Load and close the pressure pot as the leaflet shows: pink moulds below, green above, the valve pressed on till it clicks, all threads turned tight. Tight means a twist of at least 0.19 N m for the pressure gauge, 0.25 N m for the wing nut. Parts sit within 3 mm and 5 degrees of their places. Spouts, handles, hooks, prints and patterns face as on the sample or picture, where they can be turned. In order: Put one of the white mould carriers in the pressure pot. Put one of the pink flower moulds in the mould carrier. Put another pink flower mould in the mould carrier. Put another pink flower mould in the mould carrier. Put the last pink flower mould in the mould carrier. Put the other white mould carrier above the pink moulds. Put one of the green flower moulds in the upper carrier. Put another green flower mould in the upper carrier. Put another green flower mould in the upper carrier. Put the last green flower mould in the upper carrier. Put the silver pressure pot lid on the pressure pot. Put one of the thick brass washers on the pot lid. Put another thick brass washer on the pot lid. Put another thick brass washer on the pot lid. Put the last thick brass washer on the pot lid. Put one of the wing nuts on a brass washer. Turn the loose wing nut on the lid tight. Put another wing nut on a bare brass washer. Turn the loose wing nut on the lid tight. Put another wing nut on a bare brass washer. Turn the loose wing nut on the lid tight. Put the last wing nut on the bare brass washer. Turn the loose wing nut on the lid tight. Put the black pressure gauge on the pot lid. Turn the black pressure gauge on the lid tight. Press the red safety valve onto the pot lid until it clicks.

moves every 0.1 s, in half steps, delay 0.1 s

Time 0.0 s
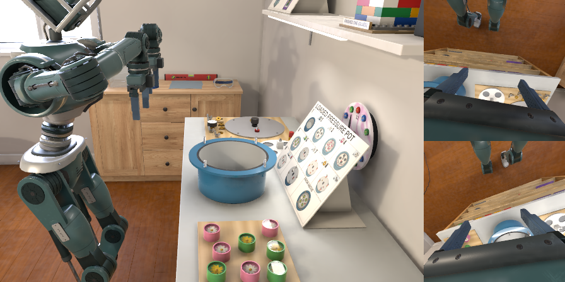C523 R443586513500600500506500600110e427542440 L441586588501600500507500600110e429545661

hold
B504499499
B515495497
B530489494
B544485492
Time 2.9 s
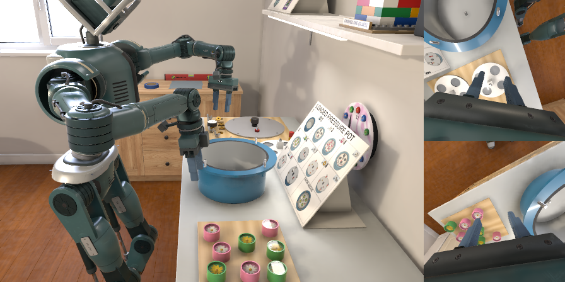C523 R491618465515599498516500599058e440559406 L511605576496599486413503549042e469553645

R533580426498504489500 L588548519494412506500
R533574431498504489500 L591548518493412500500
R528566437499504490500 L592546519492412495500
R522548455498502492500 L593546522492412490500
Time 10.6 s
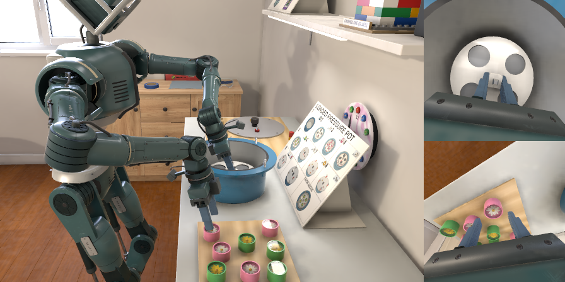C523 R501640444525597495519500598058e431567402 L518641518538593502503501400024e494566588

L497526501
L500520500
L500518500
L500510500
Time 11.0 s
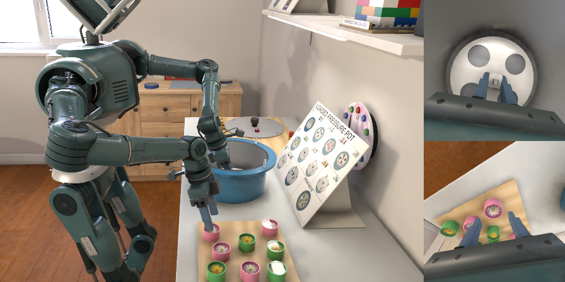C523 R501640444525597495519500598058e431567402 L518647518538593502503501400024e494569587

hold
hold
L500502500500500500518
hold
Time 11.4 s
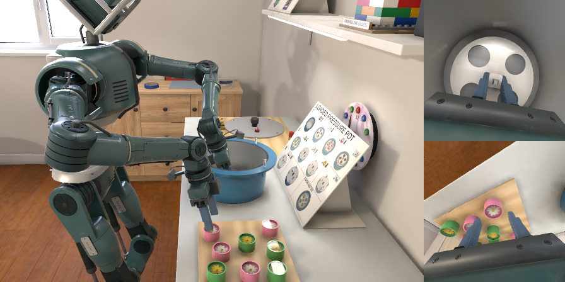C523 R501640444525597495519500598058e431567402 L518649518538593501502500400024e494570587

hold
hold
hold
hold
R501508498 L500488500
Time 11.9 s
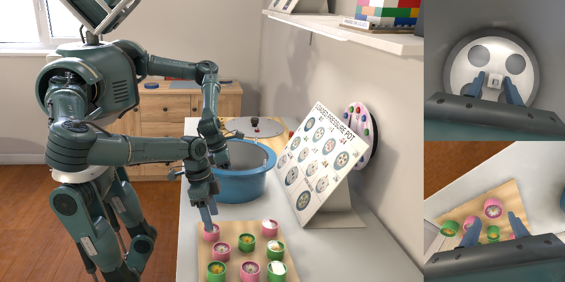C523 R501640444525597495519500598058e431567402 L518649518538593501503500400042e494570587

R503520499501502498500 L499470502
R501534498 L501440506
R500540500 L501418513
R500534500 L502410534501498506500
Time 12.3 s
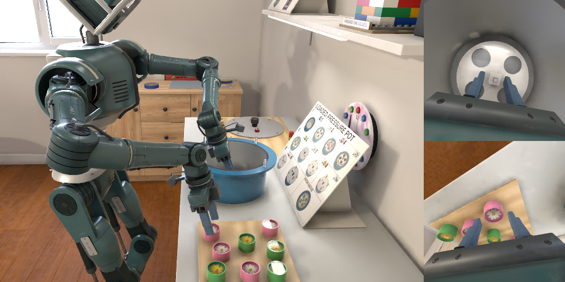C523 R501645444526597495520500598058e431568402 L518640519538593501502500400042e494567589

R500524500500500500484 L503414559501498510500
R500512500 L506422580500498514500e488452581
L506434590500498514500e481460588
L505458599500498514500e473472597
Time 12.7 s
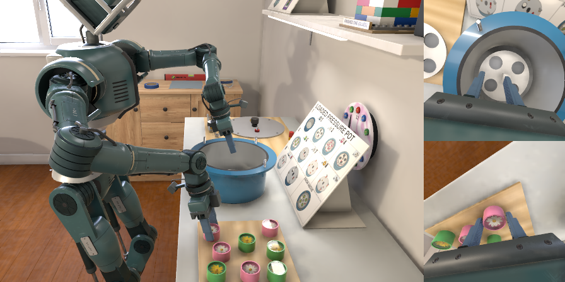C523 R502649444526596495520500598046e432570403 L519622532531595502504501400042e493556602

L504482608499498516500
L506498613499498516500
R500500500500500500497 L506504613499496516500
L504516612501496517500
